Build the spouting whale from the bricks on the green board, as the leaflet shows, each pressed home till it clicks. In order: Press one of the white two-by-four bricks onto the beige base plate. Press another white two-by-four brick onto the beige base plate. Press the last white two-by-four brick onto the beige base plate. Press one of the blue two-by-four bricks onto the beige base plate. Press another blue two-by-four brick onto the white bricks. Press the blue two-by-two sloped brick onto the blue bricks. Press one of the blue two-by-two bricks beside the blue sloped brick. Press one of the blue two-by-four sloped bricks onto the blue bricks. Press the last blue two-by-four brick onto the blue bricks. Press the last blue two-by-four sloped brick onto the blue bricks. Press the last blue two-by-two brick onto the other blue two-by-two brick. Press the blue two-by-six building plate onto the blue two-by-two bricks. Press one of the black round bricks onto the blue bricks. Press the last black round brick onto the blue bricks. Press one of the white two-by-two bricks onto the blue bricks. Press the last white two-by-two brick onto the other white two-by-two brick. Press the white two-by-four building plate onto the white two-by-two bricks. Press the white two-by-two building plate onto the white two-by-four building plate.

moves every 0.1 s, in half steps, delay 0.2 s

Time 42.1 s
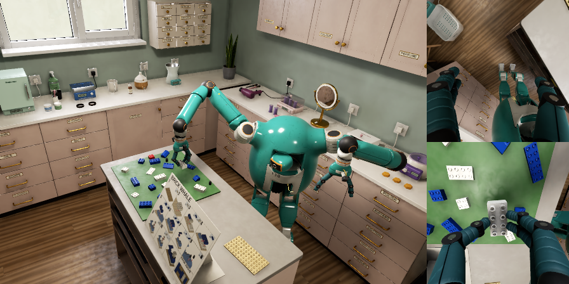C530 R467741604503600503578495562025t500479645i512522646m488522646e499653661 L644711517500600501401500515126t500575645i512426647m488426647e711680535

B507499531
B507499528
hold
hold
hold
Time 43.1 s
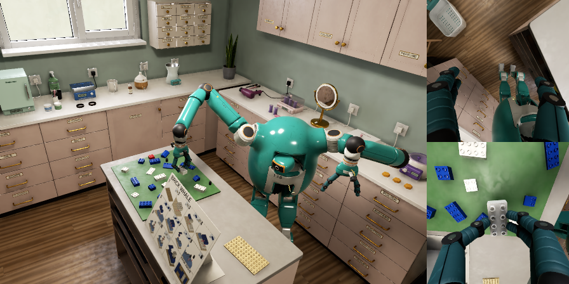C530 R468741590503600504573495568025t500479645i512522646m488522646e496653649 L652711517500600501400500507126t500575645i512426647m488426647e717680541

R542500443
R554500423500502500500
R565504408
R568506400500502500500
R571508397
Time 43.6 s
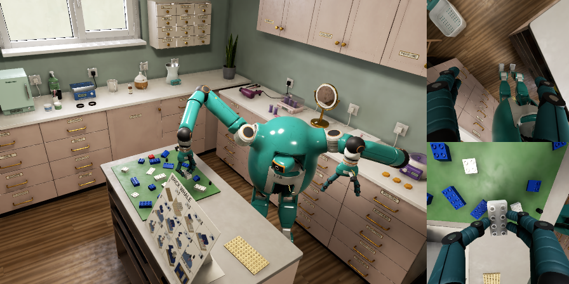C530 R476741578503600504573495568025t500479645i512522646m488522646e491654643 L652711517500600501400500507126t500575645i512426647m488426647e717680541

R571510397500502500500
R571514397
R571516397498502499500
R571518397498502499500
R572518396
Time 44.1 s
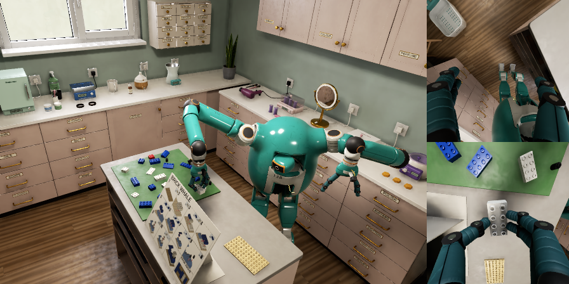C530 R493743553503600504574495567025t500479645i512522646m488522646e478668619 L652711517500600501400500507126t500575645i512426647m488426647e717680541

R573518399500502500500e510578376
R574518397e527564378
R571518397499502502500
R570518399
R573520399
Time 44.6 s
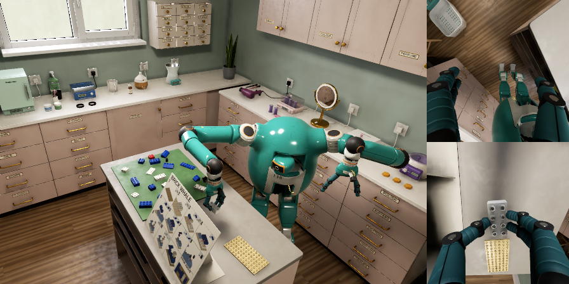C530 R512748525504600504576495565025t500479645i512522646m488522646e477691586 L652711517500600501400500507126t500575645i512426647m488426647e717680541

R573518399497502500500
R573518399
R571520397
R572520396
R568520400497502500500
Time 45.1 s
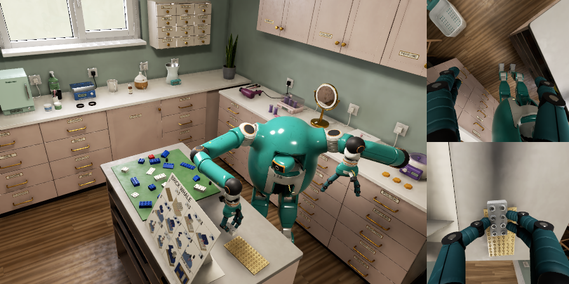C530 R531753497503600504577495564025t500479645i512522646m488522646e495701558 L652711517500600501400500507126t500575645i512426647m488426647e717680541

R559520414
R546524432497502500500
R528524456
R515524473
R506520487
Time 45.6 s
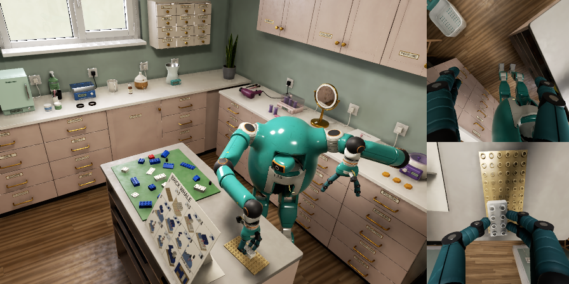C530 R549758472503600504578495563025t500479645i512522646m488522646e524704539 L652711517500600501400500507126t500575645i512426647m488426647e717680541

R501518496
R498512499
R498508499
hold
hold
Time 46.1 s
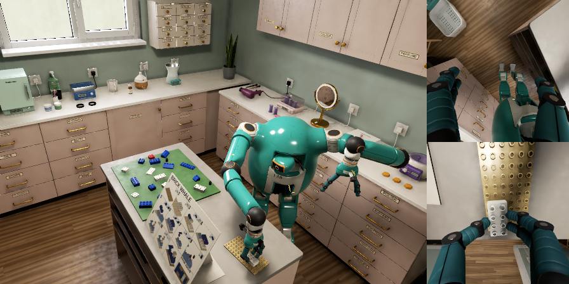C530 R553764467503600503578495563025t500479645i512522646m488522646e530706537 L652711517500600501400500507126t500575645i512426647m488426647e717680541

hold
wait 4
R506504505501500498500
R512506508
R509506505
R503506500
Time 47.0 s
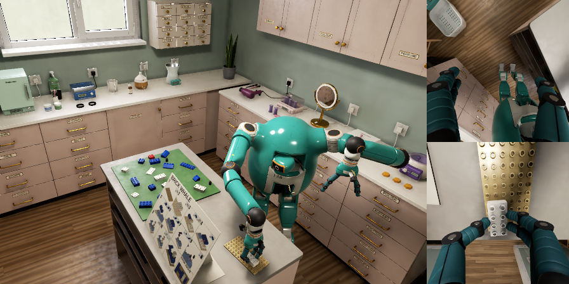C530 R553765467504600503578495563025t500479645i512522646m488522646e530706537 L652711517500600501400500507126t500575645i512426647m488426647e717680541

R500508500
R500510500
R500510500
R500508500
R500508500
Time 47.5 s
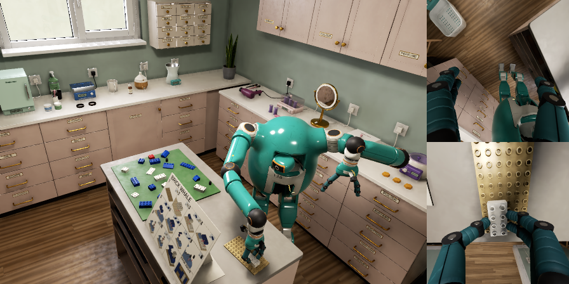C530 R554767468504600503578495563025t500479645i512522646m488522646e530708537 L652711517500600501400500507126t500575645i512426647m488426647e717680541

R500510500
R500516503t500522491i500480493m500480492
R499524504
R499532504503500500500
R499538504504500501500t500524490i500481494m500481494
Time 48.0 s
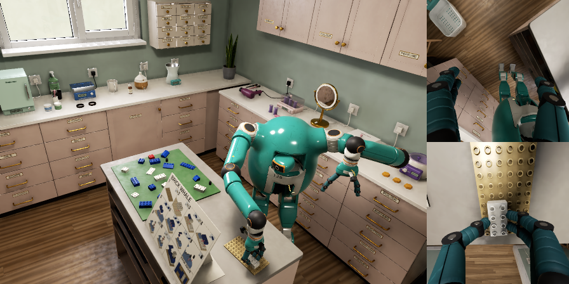C530 R554768468504600503578495563025t500479645i512522646m488522646e530709537 L652711517500600501400500507126t500575645i512426647m488426647e717680541

R499534504504500501500
Re498508499
hold
hold
hold
